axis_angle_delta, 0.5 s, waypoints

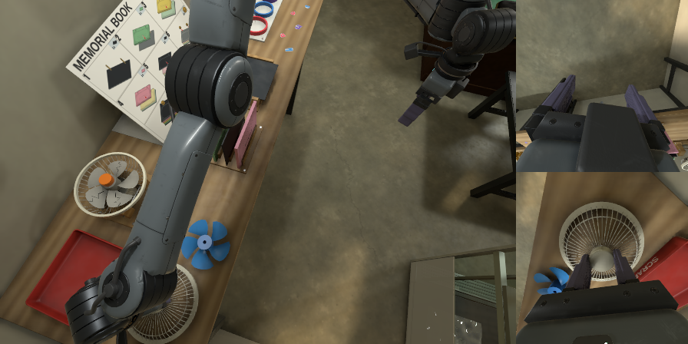R 207 -781 873, 0 0 -100, -44 -90 0, 42. L 390 -35 978, 0 0 -100, 0 -100 0, 94. Base. Camera 350 -611 1490, -26 32 -91, 76 65 1

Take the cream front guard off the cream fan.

right position: 0.0 0.0 -0.3; rotation: 0.58 0.80 -0.14 0.3; gripper: 5.4
left position: 0.0 0.0 0.0
base: 0.0 0.0 0.0
